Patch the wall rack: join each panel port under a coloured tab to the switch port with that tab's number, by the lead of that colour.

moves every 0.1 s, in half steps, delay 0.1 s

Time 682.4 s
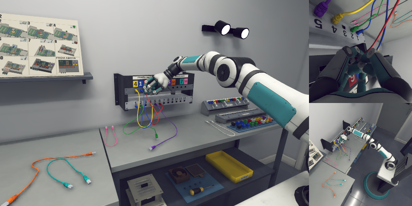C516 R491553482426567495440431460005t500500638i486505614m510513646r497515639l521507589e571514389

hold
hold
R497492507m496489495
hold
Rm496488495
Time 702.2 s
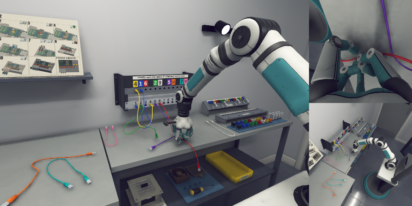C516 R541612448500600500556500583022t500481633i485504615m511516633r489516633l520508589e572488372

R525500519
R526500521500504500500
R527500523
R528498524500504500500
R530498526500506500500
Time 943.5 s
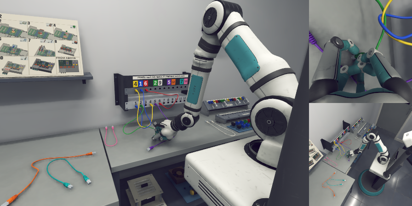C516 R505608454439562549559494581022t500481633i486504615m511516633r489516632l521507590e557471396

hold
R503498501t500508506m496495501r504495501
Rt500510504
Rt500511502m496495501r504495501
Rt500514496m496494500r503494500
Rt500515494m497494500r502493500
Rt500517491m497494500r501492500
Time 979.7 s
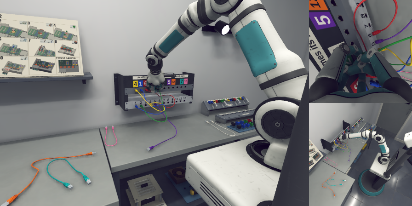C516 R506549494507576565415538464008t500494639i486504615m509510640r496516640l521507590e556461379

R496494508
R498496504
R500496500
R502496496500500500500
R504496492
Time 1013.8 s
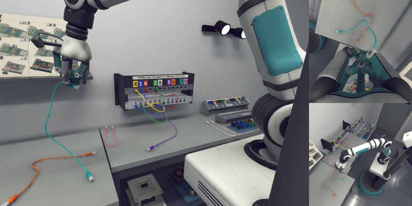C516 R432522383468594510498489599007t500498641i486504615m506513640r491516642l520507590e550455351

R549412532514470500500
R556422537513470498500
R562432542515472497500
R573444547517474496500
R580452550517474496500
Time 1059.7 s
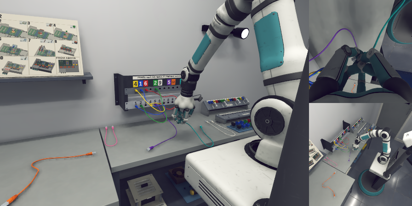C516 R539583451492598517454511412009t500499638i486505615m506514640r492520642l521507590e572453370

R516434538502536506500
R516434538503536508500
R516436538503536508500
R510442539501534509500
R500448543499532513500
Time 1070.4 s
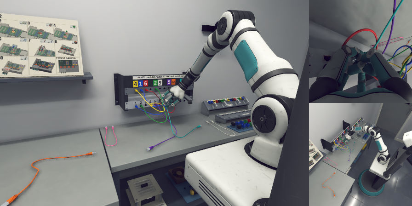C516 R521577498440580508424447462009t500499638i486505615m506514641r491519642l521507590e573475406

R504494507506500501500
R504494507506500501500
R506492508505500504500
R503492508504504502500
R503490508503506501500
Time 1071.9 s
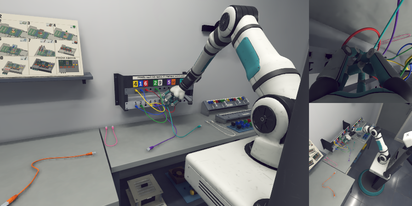C516 R521576498439578517422446467009t500498638i486505615m506513640r491519643l521507589e573473403

hold
hold
hold
hold
hold
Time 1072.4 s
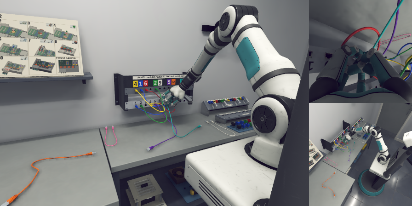C516 R521576498439578517422446468008t500497639i486505615m506512639r492518642l521507589e573472403

R501490512
R499490513503504501500
R498488516
R497488517506504501500
R496490519
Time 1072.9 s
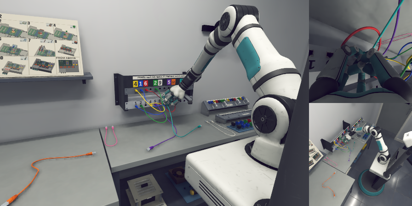C516 R521575499440578518422447468007t500496639i486505615m506511639r492518642l521507589e573472403

R495490521506504501500
R493490522507504503500
R494492523
R494490526507504503500
R492490527
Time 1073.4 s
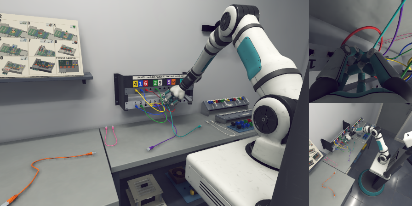C516 R521575499439577520422446468007t500497639i486505615m506511639r493518642l521507589e573472403

hold
hold
Rt500508494
R493492522503506501500r499492497
hold
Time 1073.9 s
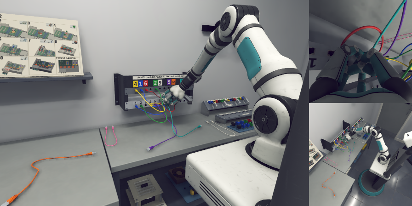C516 R521575500439576521422446467007t500496639i486505615m506511639r495517641l521507589e573472403

R493494522503504501500
hold
hold
hold
hold
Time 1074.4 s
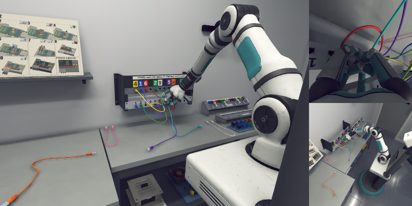C516 R521575500439576522422447467006t500495639i486505615m506510639r495516641l521507589e573472403

R495494518
R497494514
R498496508501502502500
R501496504
R501496502500500500500
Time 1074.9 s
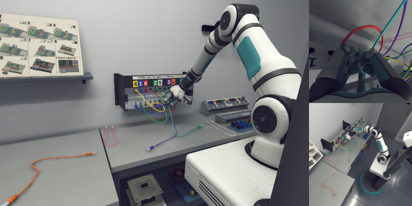C516 R521575500439576522422446467006t500496639i486505615m506510639r495516641l521507589e573472402

R502496496
R504498492500500500500
R505500489
R507500488t500508494
Rt500507495
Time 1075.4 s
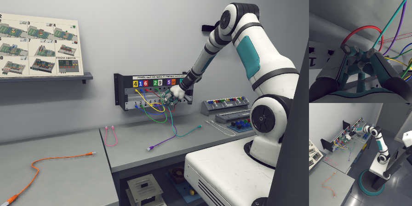C516 R521575500439576522422447467006t500496639i486505615m505510639r493516641l521507589e573471401

Rm499490495r502494497
hold
hold
Rt500489503m505506501r498502501
Rm510510507r498498502
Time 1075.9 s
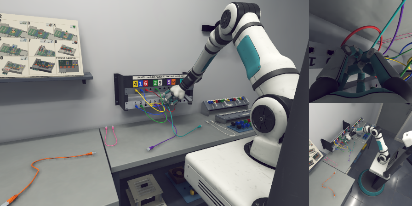C516 R521574499439576522422447467005t500495640i486505615m504509638r492515642l521507589e574471401

Rt500489503m511509507r500493501
Rt500489502m506504505
Rt500490501m500501502r501492500
Rt500495500m497499500r501493500
Rt500500498m497498500r500494500
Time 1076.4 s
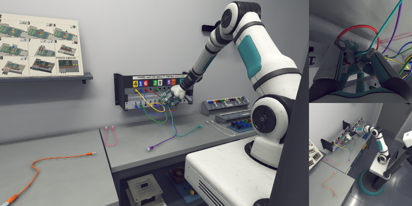C516 R521574498438576522422446467023t500478643i486505615m513517645r491513645l521507589e574470401

Rt500503498r499496500
Rt500503497r498498499
Rr496499499
Rr494502499
Rt500501499r494503499
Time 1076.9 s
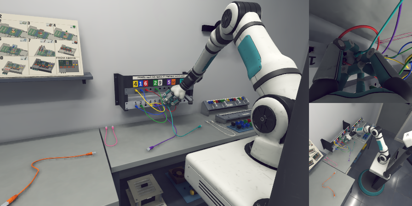C516 R521574498438576522422446467020t500481640i486505615m510515644r491514645l521507589e574470401

R502502499499500498500r494502500
R505492497499500496500r495501502
R510480493497500492500t500499501r497498503
R515474490498500489500r502494500
R515472487498500489500t500500501m499499501r504497501
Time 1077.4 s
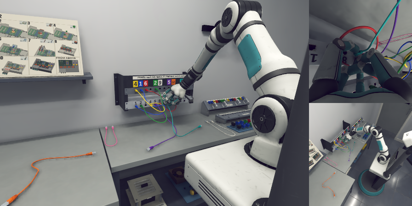C516 R522573498441578521421448467022t500482639i486505615m510515644r486516645l521507589e574469400

R513466484498500487500
R512460482499498484500m499498501
R511454481501498480500m500499501
R510452479500498478500t500500501m500499501r501500500
R507466486500498486500t500499502
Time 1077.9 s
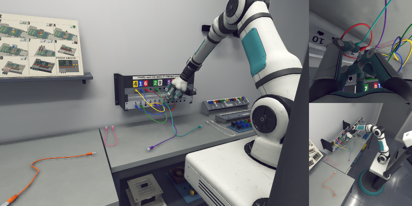C516 R526563493453586520414461467018t500482640i486505615m510514646r490513646l521507589e574464392

hold
R502500499500500500500t500498502
Rt500499500
Rt500501498
Rt500500498
R508482490501500494500t500501498
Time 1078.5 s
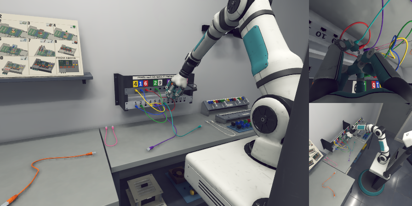C516 R527560492457588520413465467019t500481642i486505615m510513647r490513646l521507589e573462389

R514460478503498483500t500501498
R519444468504496478500
R529444464506496477500t500502497
R537450463508496476500
R542452459508494476500t500502497
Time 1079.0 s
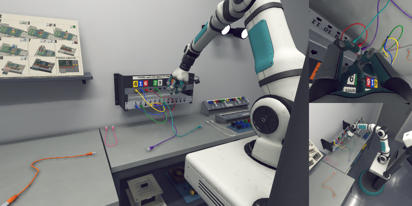C516 R531551487469592522409478464017t500482639i486505615m510513647r490513646l521507589e574457380

R544454458508494476500
R544454458509494477500
R533468470506496484500
R515486487
R503498498
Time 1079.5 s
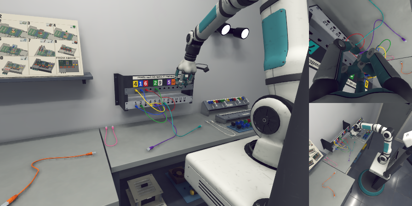C516 R542540477486595528409499459016t500485636i486505615m510513647r490513646l521507589e577451365

hold
R503498498t500506498i501500502m498497496r502497496l496498514
R531512503501500497500t500505497i548485536m498497490r502497490l456485557
R568530512498500494500t500500497i609465527m500500490r500500490l392465556
R593540516496502491500t500494498i613464508m503504491r497504491l371458528
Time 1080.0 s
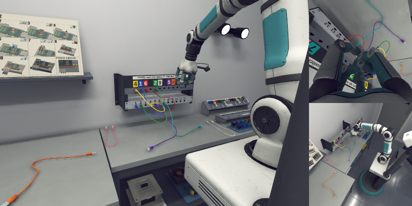C516 R544540477488595528409501458009t500488634i493502626m508511642r492510642l518506604e577451365

R600542519498502489500t500495498m503504494r496505496
R596546520499502491500r497504497
R588550520499502491500i513496491l484495488
R581560520498500494500t500498501i510497492l493498494
R572566521496500498500
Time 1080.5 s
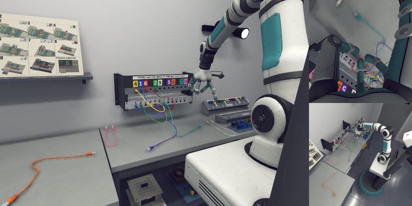C516 R569553483496597526409507459021t500482633i605466635m511515633r489515633l391465633e580453373

R561572522496500501500t500500499i505498495
R552576523497500502500
R547580523498500504500i501499499
R545582523496500505500
R543582524496500505500
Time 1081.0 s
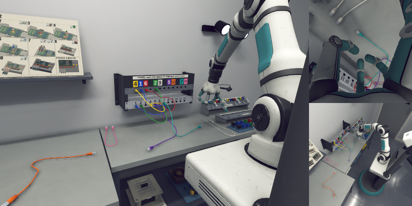C516 R585573489495597522409504459022t500481633i612464629m511515633r489516633l387464629e585460387

R542582522496500505500
R530556516
R513522505
hold
R498496497500500500500
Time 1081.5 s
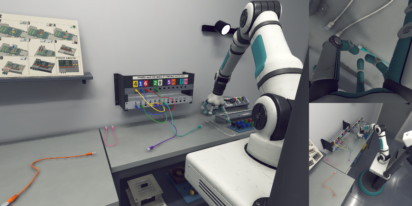C516 R593590494491598519409500459022t500481632i613463629m511515633r489516633l387464629e589469400

hold
Rl498499497
Ri494502505l503501502
Ri486505511l516505512
Rl517506513
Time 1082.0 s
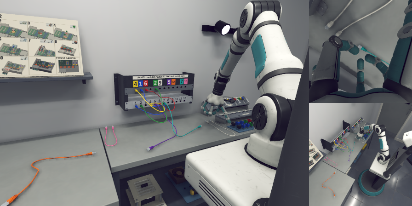C516 R593590494491598519409500459022t500481632i612463630m511515633r489516633l388463629e589469400

Ri488504508l518506512
Rl519506510
Rl520506509
Rl520506507
Rl520507506
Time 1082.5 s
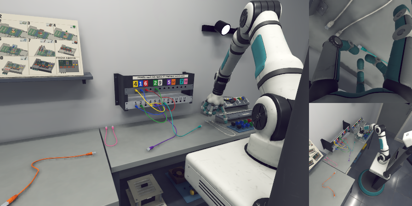C516 R593590494491598519409500459022t500481632i596469641m511515633r489516633l414472646e589469400

Rl520507504
Rl521507503
Rl521507501
Rl521506500
Rl520506498
